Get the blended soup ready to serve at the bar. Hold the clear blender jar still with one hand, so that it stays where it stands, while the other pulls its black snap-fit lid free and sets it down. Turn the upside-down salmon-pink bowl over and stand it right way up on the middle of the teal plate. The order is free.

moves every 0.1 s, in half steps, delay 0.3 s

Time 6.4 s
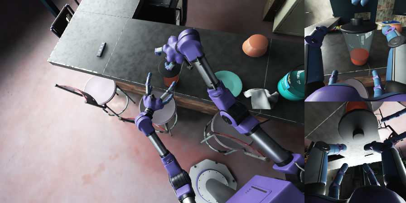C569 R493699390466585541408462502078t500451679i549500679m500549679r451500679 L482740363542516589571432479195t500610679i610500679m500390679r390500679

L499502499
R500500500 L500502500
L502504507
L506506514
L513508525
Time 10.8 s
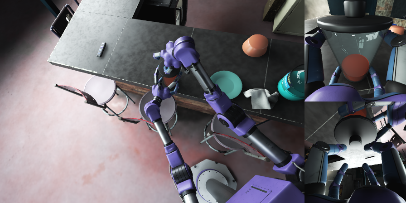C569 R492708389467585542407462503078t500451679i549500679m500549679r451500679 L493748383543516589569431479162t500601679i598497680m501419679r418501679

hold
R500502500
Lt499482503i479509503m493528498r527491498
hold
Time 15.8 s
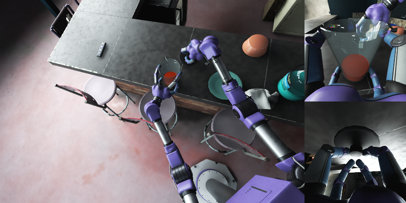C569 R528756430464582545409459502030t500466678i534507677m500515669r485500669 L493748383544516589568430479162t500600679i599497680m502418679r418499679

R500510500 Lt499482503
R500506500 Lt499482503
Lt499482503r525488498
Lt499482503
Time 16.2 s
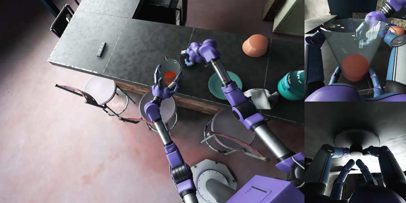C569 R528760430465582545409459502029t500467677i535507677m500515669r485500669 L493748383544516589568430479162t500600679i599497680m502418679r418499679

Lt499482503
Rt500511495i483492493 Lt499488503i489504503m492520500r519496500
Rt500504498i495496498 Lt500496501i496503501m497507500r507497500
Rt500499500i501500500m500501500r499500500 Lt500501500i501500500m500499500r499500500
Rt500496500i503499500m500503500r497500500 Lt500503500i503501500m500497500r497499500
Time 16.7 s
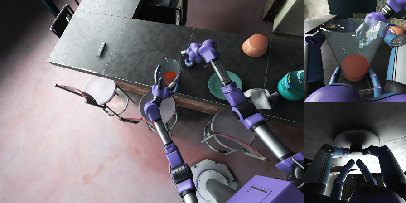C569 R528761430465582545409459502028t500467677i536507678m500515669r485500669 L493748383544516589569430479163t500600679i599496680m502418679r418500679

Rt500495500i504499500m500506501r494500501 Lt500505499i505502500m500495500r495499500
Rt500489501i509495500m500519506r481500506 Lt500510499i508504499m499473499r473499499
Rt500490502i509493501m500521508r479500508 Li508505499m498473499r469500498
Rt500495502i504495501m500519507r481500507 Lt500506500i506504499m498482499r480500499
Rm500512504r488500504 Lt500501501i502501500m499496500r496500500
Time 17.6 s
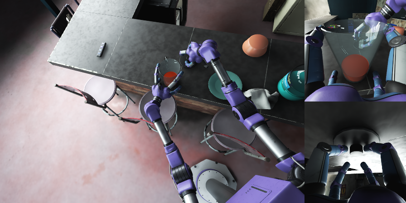C569 R528761430465582545409459502064t500457679i546501679m500541678r459500678 L493748383544515589568430479195t500612679i611500679m500390678r388500679

R500480500t500497500 L491494481
R500468500t500499500 L483488468
R500456500t500501499 L475484453
R500454500 L473482443
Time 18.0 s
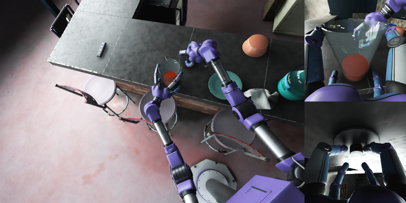C569 R528760430465582545409459502070t500454680i545500679m500544679r456500679 L493748381544516589568430479195t500610679i610500679m500390679r390500679

R500460500 L475484445
R500474500 L476484449
R500488500 L483488463
L489492476
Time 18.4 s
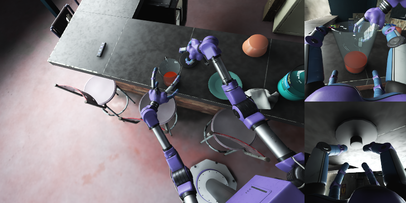C569 R528751430464582545409459502070t500455679i545500679m500544679r456500679 L487744371543516589569430479195t500610679i610500679m500390679r390500679

L495496490
hold
hold
L500500500
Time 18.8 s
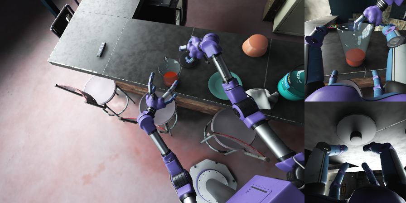C569 R528748430464582545409459502070t500455679i545500679m500544679r456500679 L484742364543516589569430479195t500610679i610500679m500390679r390500679

R501500501t500494500i506500500m500507500r493500500
R514496505499502499500t500482500i518500500m500519500r481500500
R532492510497504494500t500471500i529500500m500529500r471500500
R557486514495508493500t500465500i536500500m500536500r464500500
R579480520492510490500t500464500i538500500m500538500r462500500
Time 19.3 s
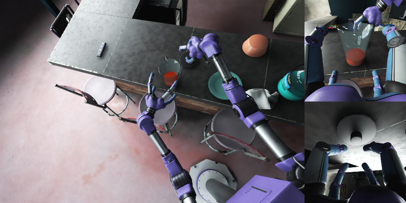C569 R529748430465582545409460503084t500448679i551500679m500551679r449500679 L484742364544516589568430479195t500610679i610500679m500390679r390500679

R602472525491514489500t500464500i533500500m500533500r467500500
R612470523491516489500i525500499m500525499r475500499
R617472522491516489500t500489500
R619476521492518488500t500498499
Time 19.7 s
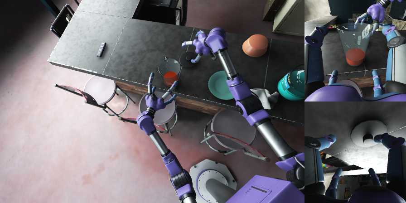C569 R546744434474586543407466511175t500402680i596500680m500596680r404500680 L484742364544516589568430479195t500610679i610500679m500390679r390500679

R618476518495518490500
R617480517497520492500
R620482519497522492500
R619484521498522493500
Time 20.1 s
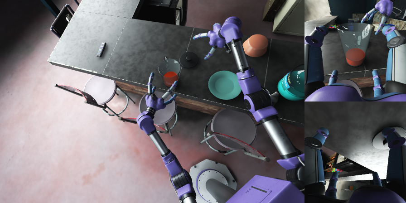C569 R572739438486590541407474525195t500391679i610500679m500610679r390500679 L484742363544516589568430479195t500610679i610500679m500390679r390500679

R620488522503522494500t500500501
R620492522507524495500
R619494524508524500500
R619496524510524501500
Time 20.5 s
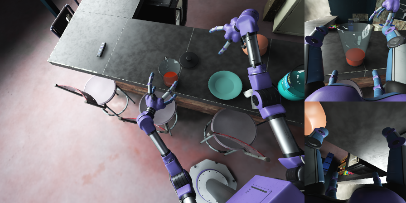C569 R598735442496591542411478540195t500390678i610500679m500610679r390500679 L484742364544516589568430479195t500610679i610500679m500390679r390500679

R620498522512526505500
R618498518512526508500
R611498514509522511500
R598496511508518512500
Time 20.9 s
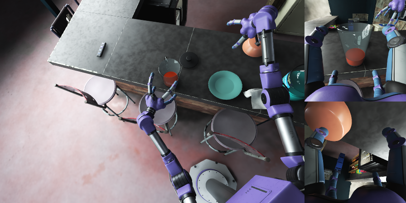C569 R624734447504588548420474554195t500390679i610500679m500610679r390500679 L484742364544516589568430479195t500610679i610500679m500390679r390500679

R571498505505514510500
R547498502502510507500
R521498500
R507498501501502501500
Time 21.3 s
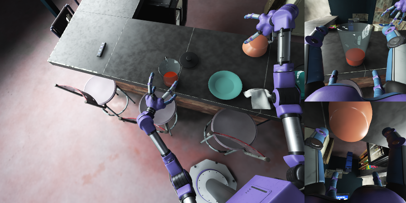C569 R645734450504585552431464563195t500390679i610500679m500610679r390500679 L484742364544516589568430479195t500610679i610500679m500390679r390500679

hold
hold
hold
Rt500495497i505500498m500505498r495500498
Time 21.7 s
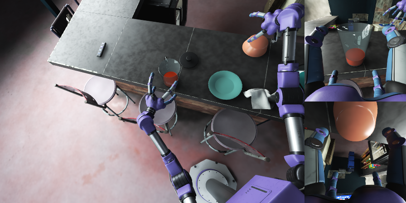C569 R648734450503585553433463564195t500390679i610500679m500610679r390500679 L484742364544516589568430479195t500610679i610500679m500390679r390500679

Rt500486492i514500493m500514493r486500493
Rt500477485i523500487m500523487r477500487
Rt500478483i523500485m500523485r477500485
Rt500485487i516500488
Rm500508494r492500494
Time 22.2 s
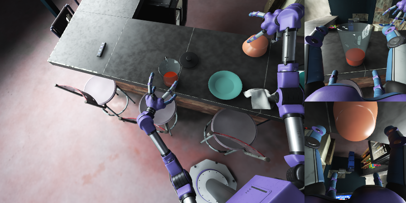C569 R648734450503585553433463564195t500376671i622500673m500622673r378500673 L484742364544516589568430479195t500610679i610500679m500390679r390500679

Rt500499498
Rt500501500i502500499
R500502500t500510509i493500504m500494503r506500503
R500508503t500514512i487500508m500487507r513500507
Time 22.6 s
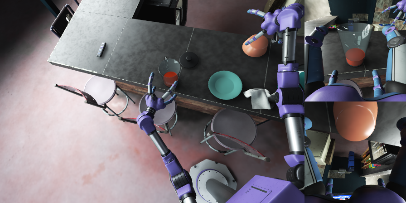C569 R648734450503585553433463564195t500362659i636500663m500638662r363500662 L484742364544516589568430479195t500610679i610500679m500390679r390500679

R500518506m500488507r512500507
R499530510t500512508i490500506m500489507r511500507
R499540513t500509506i493500504r508500505
R499542516i494500504m500494504r506500504
R501542514t500501500m500495503r505500503
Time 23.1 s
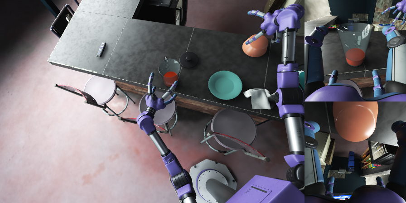C569 R648736451503585553433463565195t500376670i625500670m500626669r374500669 L484742364544516589568430479195t500610679i610500679m500390679r390500679

R501538511t500501501i496500503m500495504r504500503
R502534510t500500499m500496502r504500502
R500524508t500507503i488500505m500488505r512500505
R499514504t500502500i495500502m500494502r505500502
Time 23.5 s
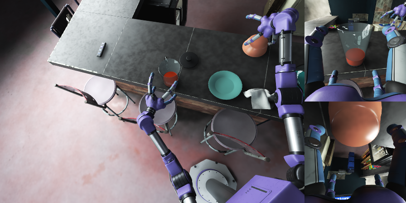C569 R648745454503585552433463565195t500383674i618500674m500619673r382500674 L484742364543516589568430479195t500610679i610500679m500390679r390500679

R499506501t500507503i487500505m500487505r512500505
R501502501t500497499i505500498m500505498r495500498
hold
R500500500r492500497
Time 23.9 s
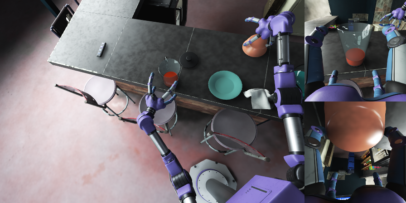C569 R648750455503585553433463564195t500387676i610500678m500610677r390500677 L484742364544516589568430479195t500610679i610500679m500390679r390500679

hold
Rt500509504i495500503m500496503r504500503
Rt500519504i489500503m500490503r511500503
Rt500514503i489500503m500489503r512500503
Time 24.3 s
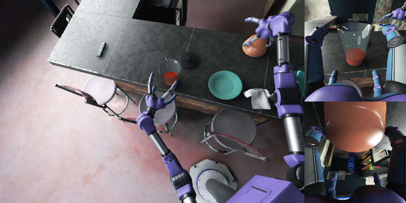C569 R648750455503585553433463564195t500385675i615500676m500614676r385500676 L484742364544516589568430479195t500610679i610500679m500390679r390500679

Rt500499500m500489501r511500501
Rt500489498i495498502m500498501r501500501
Rt500495500i492497503m500496502r504500502
Rt500504501i490498503m500492503r509500503
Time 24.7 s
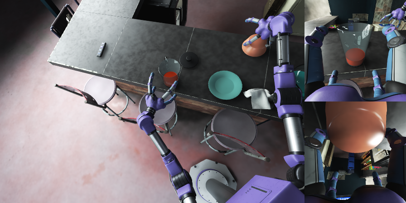C569 R648750455503585553433463564187t500398679i608502678m500605679r396500679 L484742364544516589568430479195t500610679i610500679m500390679r390500679

Rt500506502i487500503m500489503r511500503
Rt500510504i484499502m500487501r513500501
R500498500t500510503m500490500r510500500
R501496499i488494501
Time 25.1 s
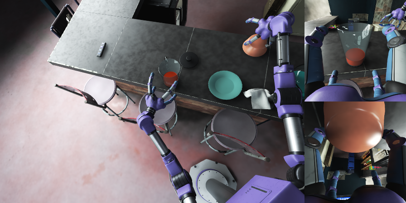C569 R648750455503585553433463564187t500391678i602501680m500598681r403500681 L484742364544516589568430479195t500610679i610500679m500390679r390500679

R500490497i489495501
R500480494
R499466489
R499454486
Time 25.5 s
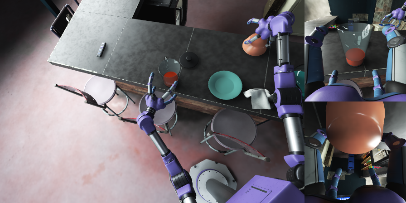C569 R648749455503585553433463564173t500393679i597506680m500586682r414500682 L484742364544516589568430479195t500610679i610500679m500390679r390500679

R499448483
R498448485
R499460489
R500474492
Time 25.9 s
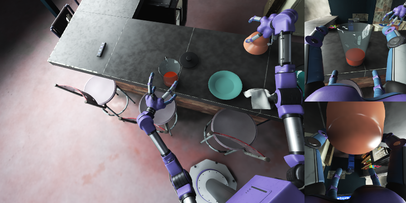C569 R648741453503585553433462564172t500394679i596507680m500586682r415500682 L484742364544516589568430479195t500610679i610500679m500390679r390500679

R500486494
hold
hold
hold
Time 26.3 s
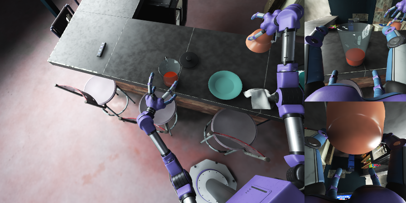C569 R648734450503585553433462564172t500394679i596507680m500586682r415500682 L484742364544516589568430479195t500610679i610500679m500390679r390500679

R487498496497500506500 L503490497498500496500t500488500i488500500m500512500r512500500
R471494490494498513500 L507476493497500492500
R448486480490498523500 L511458485494502489500t500490499i489500499m500511499r511500499
R426480471487498532500 L516442479491506483500t500494499i490500499m500511499r510500499
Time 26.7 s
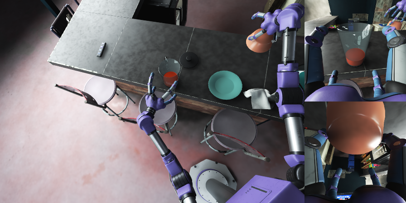C569 R647733450502585552434462565172t500394679i596507680m500586682r415500682 L484741363544515589568429479194t500607679i607500679m500393679r393500679

R409474464484496539500 L521428476486510477500t500495500i489500500m500512500r511500500
R399472460481494545500 L524422476483512474500t500495500i488500500m500513500r512500500
R397472458480494546500 L530422479477516471500t500493500i487500500m500513500r512500500
R397472456477494546500 L535424486476520467500t500492500i488500500m500512500r512500500
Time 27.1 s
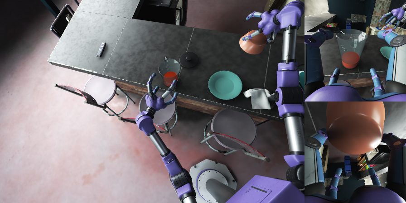C569 R631730444482588545442454567172t500394679i596507680m500586682r415500682 L488729359549516586557420482165t500594679i591500679m500410679r409500679

R397470456475494545500 L538430499476522464500t500491500i488500500m500513500r512500500
R396470454474492547500 L542436513475522462500t500491500i488500500m500513500r512500500
R396470454473492545500 L548442527477516457500t500491500i488500500m500512500r512500500
R400468453473492545500 L550450537478510453500t500491500i488500500m500512500r512500500
